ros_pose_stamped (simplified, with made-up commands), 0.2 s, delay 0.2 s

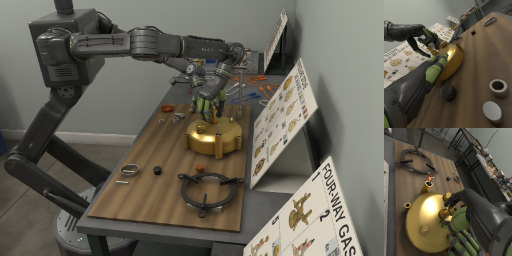R 547 -289 113, 0 -1 -100, -79 -61 0, 36, tips 16 20 124, 24 71 125, 6 71 125, -10 40 66, -21 39 59. L 511 -152 30, 7 -37 -93, -17 91 -38, 31, tips 55 -104 74, 27 -144 95, 5 -154 101, -18 -145 97, -40 -123 85. Base. Camera 492 -1297 601, -2 89 -46, 100 -1 -5
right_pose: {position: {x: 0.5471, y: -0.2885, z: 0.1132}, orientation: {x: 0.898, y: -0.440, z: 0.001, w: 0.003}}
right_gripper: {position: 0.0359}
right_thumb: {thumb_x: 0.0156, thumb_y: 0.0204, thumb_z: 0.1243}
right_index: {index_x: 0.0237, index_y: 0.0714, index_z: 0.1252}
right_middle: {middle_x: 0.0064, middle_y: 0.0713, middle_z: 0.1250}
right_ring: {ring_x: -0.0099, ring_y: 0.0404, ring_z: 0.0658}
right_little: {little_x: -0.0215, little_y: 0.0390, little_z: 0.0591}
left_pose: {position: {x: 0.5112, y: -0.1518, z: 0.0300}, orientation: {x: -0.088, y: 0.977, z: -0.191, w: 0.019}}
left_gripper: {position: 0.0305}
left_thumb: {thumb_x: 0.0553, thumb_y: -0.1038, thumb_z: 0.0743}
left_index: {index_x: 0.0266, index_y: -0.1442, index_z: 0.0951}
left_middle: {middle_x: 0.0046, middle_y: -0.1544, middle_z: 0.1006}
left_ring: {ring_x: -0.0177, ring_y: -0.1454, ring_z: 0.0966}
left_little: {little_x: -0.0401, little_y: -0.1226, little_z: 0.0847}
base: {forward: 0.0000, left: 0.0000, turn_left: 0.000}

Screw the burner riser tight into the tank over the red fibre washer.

right_pose: {position: {x: 0.5452, y: -0.2896, z: 0.1123}, orientation: {x: 0.977, y: -0.213, z: 0.001, w: 0.003}}
right_gripper: {position: 0.0341}
right_thumb: {thumb_x: 0.0149, thumb_y: 0.0223, thumb_z: 0.1243}
right_index: {index_x: 0.0238, index_y: 0.0713, index_z: 0.1252}
right_middle: {middle_x: 0.0065, middle_y: 0.0716, middle_z: 0.1253}
right_ring: {ring_x: -0.0099, ring_y: 0.0405, ring_z: 0.0655}
right_little: {little_x: -0.0213, little_y: 0.0393, little_z: 0.0590}
left_pose: {position: {x: 0.5089, y: -0.1480, z: 0.0136}, orientation: {x: -0.086, y: 0.984, z: -0.153, w: 0.010}}
left_gripper: {position: 0.0155}
left_thumb: {thumb_x: 0.0550, thumb_y: -0.1042, thumb_z: 0.0744}
left_index: {index_x: 0.0266, index_y: -0.1436, index_z: 0.0967}
left_middle: {middle_x: 0.0055, middle_y: -0.1242, middle_z: 0.1239}
left_ring: {ring_x: -0.0176, ring_y: -0.1444, ring_z: 0.0985}
left_little: {little_x: -0.0401, little_y: -0.1226, little_z: 0.0846}
base: {forward: -0.0002, left: -0.0001, turn_left: 0.000}
